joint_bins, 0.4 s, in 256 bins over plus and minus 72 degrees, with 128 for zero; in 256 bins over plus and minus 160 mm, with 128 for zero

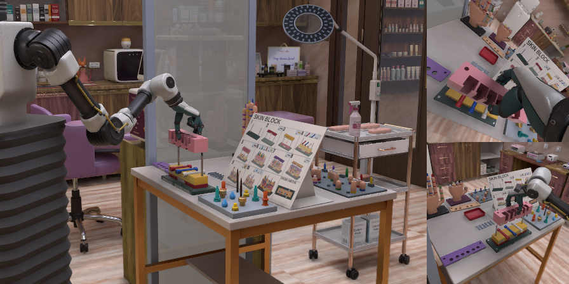R joints 29 10 89 -11 -86 31, 561 -354 196, -1 0 -100, 81 -58 -1, 50, tips 15 13 124, 24 78 125, 6 78 126, -10 43 56, -22 42 51. Torso joints 438. Base. Camera -1363 -1356 588, 89 41 -19, 42 -91 0

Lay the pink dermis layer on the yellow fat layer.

127 128 127 129 130 128 94 128 128 128 128 128 128 128 128 128 128 128 128 128 128 128 128 128 128 128
